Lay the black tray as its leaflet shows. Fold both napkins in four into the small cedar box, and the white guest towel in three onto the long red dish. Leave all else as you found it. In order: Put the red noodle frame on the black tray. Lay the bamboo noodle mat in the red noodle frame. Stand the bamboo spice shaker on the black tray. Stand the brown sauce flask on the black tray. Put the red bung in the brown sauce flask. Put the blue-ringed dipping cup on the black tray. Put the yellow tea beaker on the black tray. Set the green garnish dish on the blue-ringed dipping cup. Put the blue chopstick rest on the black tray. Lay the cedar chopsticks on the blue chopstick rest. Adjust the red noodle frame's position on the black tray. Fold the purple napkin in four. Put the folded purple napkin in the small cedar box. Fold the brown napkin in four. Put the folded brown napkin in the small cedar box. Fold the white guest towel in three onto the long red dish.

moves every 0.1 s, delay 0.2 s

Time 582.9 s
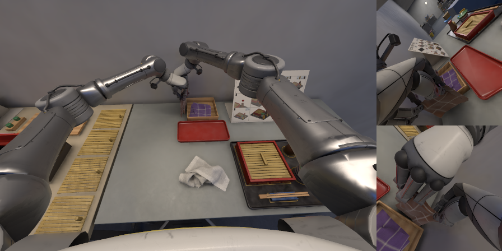C551 R487618418509597522401510498000t517542634i524558635m506558635r489552631e550552334 L489618393509598516401510498000t517458635i526444636m507444636r489449631e404570318 E497550

R502499497t501513496 L502499498
R504500496t501513496 L504500497500500499500t501492497
R507501495t501513495 L507501497t501491497m499504498e506500502
R510502495500501499500t501512495 L509502496t501491497
R513503496t501512495 L512503496500500499500t501491497
R515503496501500499500t501513496e508499500 L515505497t501491497
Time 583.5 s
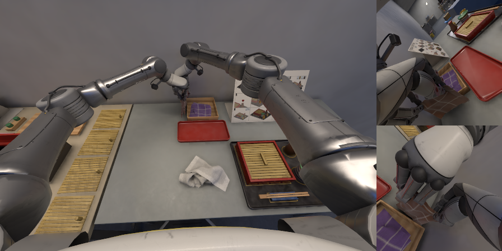C551 R489618417509597522401510498000t517542634i524558635m506558635r489552631e553553334 L490619392510598516401511498000t517458635i526444636m507444636r489449631e405570318 E497550

R516504497501500499500t501513496 L516505498500500499500t501491497
R517503498500501499500t501513496 L516504499t501491497
R516504498t501513495 L516504500500500498500t501491498
R516504499500500499500t501513495 L516504500t501491498
R516505498500500498500t501513495 L515505499501500499500t501491497
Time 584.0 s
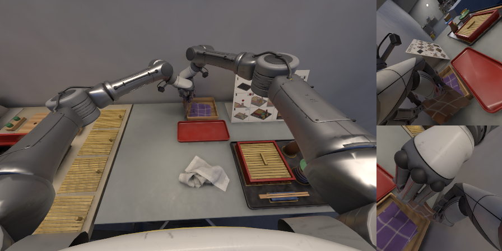C551 R497621416512597523401512499000t517542634i524558635m506558635r489552631e560552334 L498621392512598516401512498000t517458635i526444636m506444636r489449631e409572320 E497550

R516505498500501498500t501513495 L515505499501500499500t501492497
R515506499501501498500t501513495 L515505498500500498500t501492497
R515506499501500498500t501513495 L515505499500500498500
R515506499500500498500t501513496 L515506500501501498500
R515507499500501498500t501513496 L514507499501501498500
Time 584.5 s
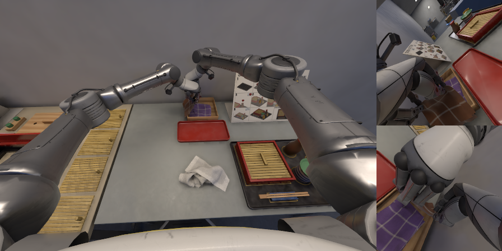C551 R505624417515596523401515500000t517542634i524558635m506558635r489552631e565553333 L506624392515598516401515498000t517458635i526444636m506444636r489449631e416575321 E497550

R514507498500501498500t501513495 L513508499500500498500t501491498
R514507498500500498500t501513495 L513508499500500498500t501491498
R514508499500500498500t501512495 L514508499501500498500t501491497e515503501
R514508499t501513495 L514508499501500498500t501491497
R513508499501500498500t501513496 L513508499t501491497i498507498
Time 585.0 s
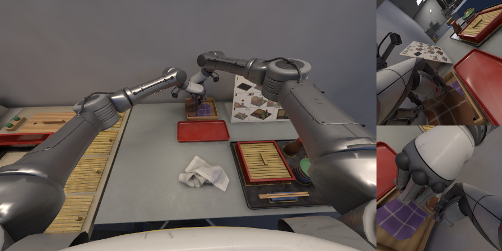C551 R513629417518596523402518501000t517542634i524558635m506558635r489552631e569555333 L514629393519597515402519499000t517457635i526444636m506444636r489449631e423579321 E497550

R513509499t501513496e497505500 L512509499500500499500t501491497i498506498
R512510498500501499500t501513495 L512510499500500499500t501491497
R512510498500501499500t501513495 L511510499500500499500t501491497
R511511498500500498500t501512495 L511511498501500498500t501490497i499506498
R509511499t501513496 L509511498t501491497
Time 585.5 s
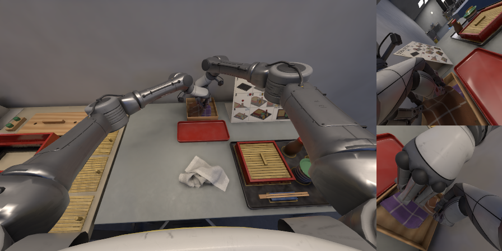C551 R521635418520595523402521501000t517542634i524558635m506558635r489552631e571558332 L522635393521597515402521499000t517458635i525444636m506445635r489449631e430581322 E497550

R507511498500500499500t501513496 L507511499t501491497
R506510498t501513495 L506510499500500499500t501491497
R504507498501500499500t501513495 L505508498t501491497
R502505498t501512495 L502505498t501491497
R501502498t501513495 L501502498t501491497
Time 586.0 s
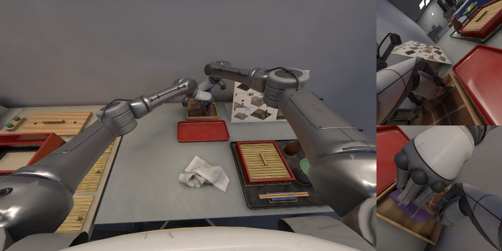C551 R526642418522595523403523501000t517542634i524558635m506558635r489552631e572562332 L527641394523596516403524500000t517458635i525444636m506445635r489449631e437585320 E497550

Rt501513496 Lt501491497
Rt501513496 Lt501491497
Rt501513495
Rt501513495
Rt501513495
Rt501513495
R499498498t501513495 L497498498
Rt501513496
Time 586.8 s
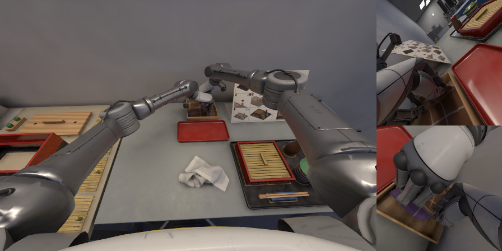C551 R527643418523595523403523501000t517542634i524558635m506558635r489552631e572563332 L528643394523596516403524500000t517458635i525445636m506445635r489449631e438586320 E497550

Rt501513496
Rt501513495
Rt501513495
Rt501512495
R500499498t501513495 L500499498
R501500498t501513496 L501500498
R502501498t501513496 L502501499
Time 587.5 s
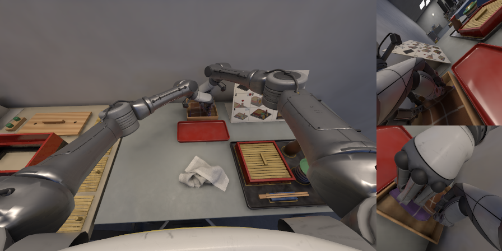C551 R527643418523595523403523501000t517542634i524558635m506558635r489552631e571563332 L528643394523596516403524500000t517459635i525445636m506445635r489449631e438586320 E497550

R503502499t501513495 L503502499
R504503499500501499500t501513495 L504503499
R504504499t501513495 L504504498501500500500
R504504498t501513495 L504503498
R503503498t501513495 L503503499
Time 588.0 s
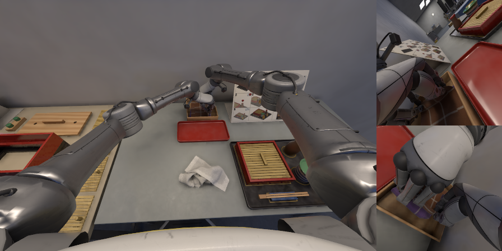C551 R529645419524594523403524502000t517542634i524558635m506558635r489552631e571564332 L530645394524596516403524500000t517459635i525445636m506445635r489449631e441586320 E497550

R502502498t501513495 L502502498
R501502497t501513496 L501501497
Rt501513496 L500500498
Rt501513495
Rt501513495
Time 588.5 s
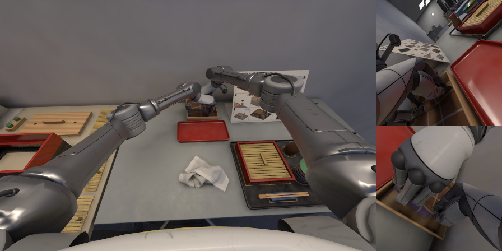C551 R530648419524594523403524502000t517542634i524558635m506558635r489552631e570566331 L531647394523596516403524500000t517459635i525445636m506445635r489449631e444587319 E497550

Rt501513495
Rt501513495
R500498498500499500500t501509497i500495499m500498499r500503500 L498498498t501494498i499502499m500500499r500497500
R500497498t499499499i501504500m500505500r500509500 L498497498t499502499i500493500m500492500r500488501
R500496497t498490500i501512500m500512500r500513500 L498496498t498510499i500485500m500485500r500484501
R500494497t498488501i500514500m500513500r500516500 L499494498t498512500i500483500m500486500r500483501
R501493497t498490501m500508500 L500493498i500490499r500490499
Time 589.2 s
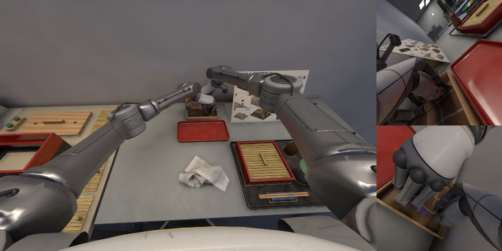C551 R530647419523594523403524501002t517541633i525559635m506561635r489558631e570566331 L531647394523596516403524500002t517459634i525441636m506440635r489441632e444587319 E497550

R500492497 L500493498
R500492498r500502500 L500492498
R500491498 L500492498
R500491498 L499492498i500500501
R500491498 L499492498
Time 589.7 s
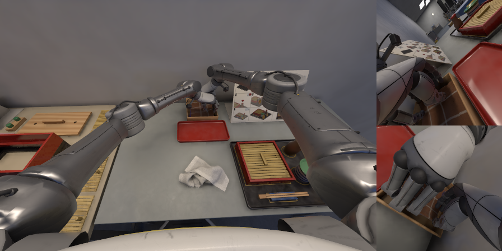C551 R531644419524594523403524501026t515530634i525572635m506572635r489572631e572564331 L532644395523596516403524500026t515470634i525428635m506428635r489428631e443586320 E497550

R499492497 L499492498
R499493497 L499493498
R500494498e492497502 L499494498
R500495498 L499496498
L499497498
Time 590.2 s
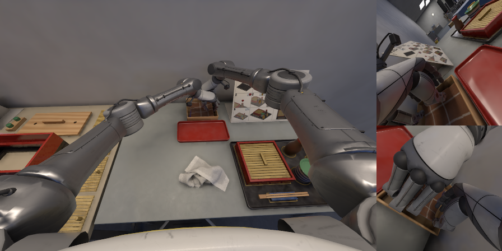C551 R531641419524594523403524501026t515530634i525572635m506572635r489572631e573562331 L532641394523596516403524500026t515470634i525428636m506428635r489428631e442585321 E497550

hold
R499498498
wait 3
R499493497500500501500 L497494497
R498486496 L496490495500500501500
R497479495500500502500 L495485493500500502500e491490504
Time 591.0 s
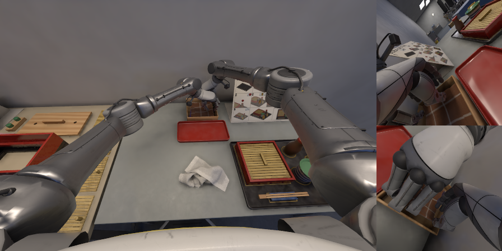C551 R531640419524594523403524501026t515530634i525572635m506572635r489572631e573561332 L532640394523596516403524500026t515470634i525428636m506428635r489428631e442584321 E497550

R495476494500500503500 L493481492500499503500
R496477494499503503500 L490478491500499503500
R496481493498507503500 L488478489500498503500
R496487493498510503500 L484482489499497504500
R496492493499511503500e505492499 L482485488498495503500
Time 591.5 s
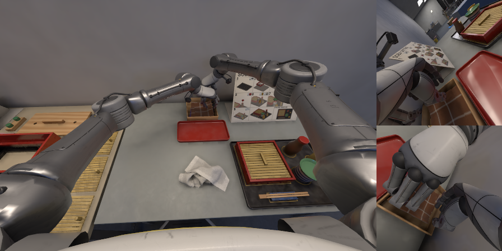C551 R529630418520596522402520503026t515530634i525572635m506572635r489572631e579555331 L529632392519597517402520499026t515470634i525428636m506428635r489428631e434579322 E497550

R497494493499511503500 L480488487498494502500
R497494493498511503500 L478491486498494502500
R497494493498511504500 L477493487498495503500
R497495493498511505500 L477494488498495503500
R499496493499511506500 L477494487497494502500
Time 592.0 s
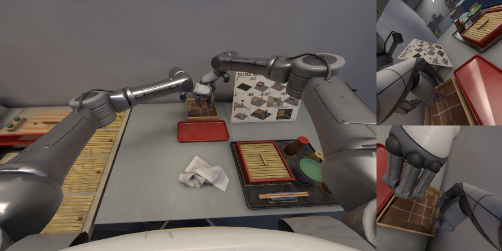C551 R528626415518597515404515522026t515530634i525572635m506572635r489572631e584550330 L519625386512598516402514489026t515470634i525428636m506428635r489428631e419575322 E497550

R499498493499510506500 L478493487497494502500
R499498493499510506500 L478492487498494503500
R498498493499510506500 L478493487498494503500
R499497493499510506500 L478493488498495502500
R499498493499510506500e506497497 L478493488498495502500e482492495
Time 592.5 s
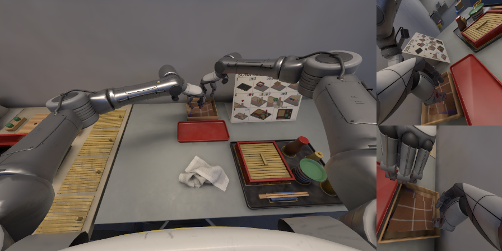C551 R527625411511599509409506541026t515530634i525572635m506572635r489572631e591548327 L506622379506599513403509477026t515470634i525428636m506428635r489428631e406573319 E497550

R499498493499510506500e505496498 L478493487498494503500
R499498493499510506500 L478493487498494503500
R499497493499509506500 L480493488498495503500
R499498494499508505500 L482494490498496502500
R499499495499506504500 L486496492499496502500
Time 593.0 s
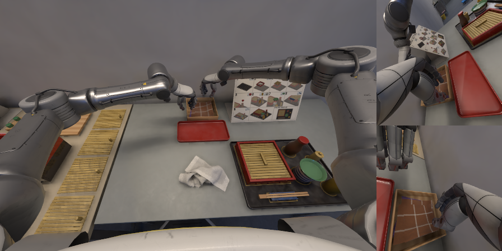C551 R526624408501600506419497558026t515530634i525572635m506572635r489572631e596544325 L494618373500599510406504467026t515470634i525428636m506428635r489428631e395570314 E497550

R499499496500505503500 L490497494499497501500
hold
hold
L499499499
hold
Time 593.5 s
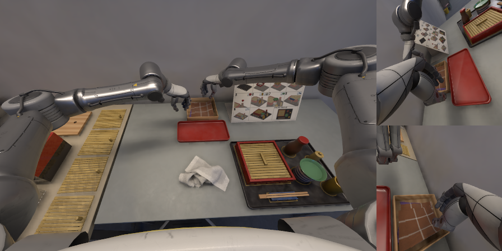C551 R526624407495600505426493566026t515530634i525572635m506572635r489572631e599544324 L488616369497600508408501461026t515470634i525428636m506428635r489428631e390568312 E497550

hold
hold
L501499499
R500499499 L501500499
hold
hold
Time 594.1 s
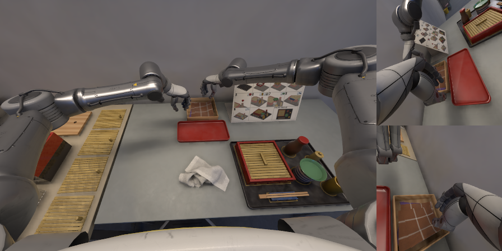C551 R526624407495600505425493566026t515530634i525572635m506572635r489572631e599544324 L488616370497600508408501461026t515470634i525428636m506428635r489428631e390568312 E497550

hold
R500500498500502500500t499496500i500504500m500504500r500504500
R500501498500503500500t499493500i500507500m500508500r500508500
R500503499499504500500t498490500i500510500m500510500r500510500
R501504499499506500500t498490500i500510500m500510500r500510500
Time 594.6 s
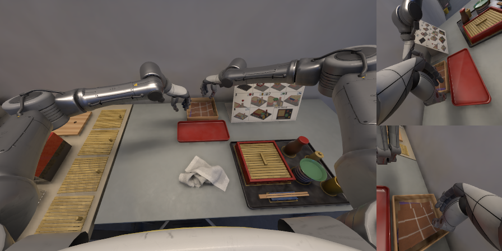C551 R526624407495600505427493568030t515527634i525574635m506574635r489575631e599544323 L488617369497600508408501461026t515470634i525428636m506428635r489428631e390568312 E497550

R501504499499507500500t498489500i500510500m500510500r500510500
R502505499499507500500t498490500i500510500m500510500r500510500e496502502
R501505499499507500500
R501504499500508500500
R502505499499508500500
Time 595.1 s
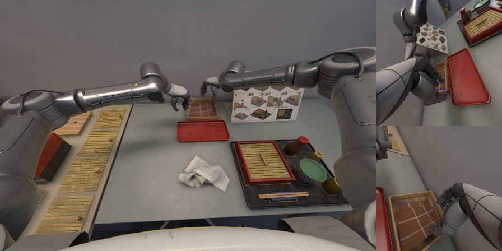C551 R527627407495600503435495576063t512511634i525591635m506591635r489591631e599545324 L488617370497600508408501461026t515470634i525428636m506428635r489428631e390568312 E497550

R502505500499508500500
R501505500499508500500
R501505499499507500500
R502505499499507499500
R501505499500507499500
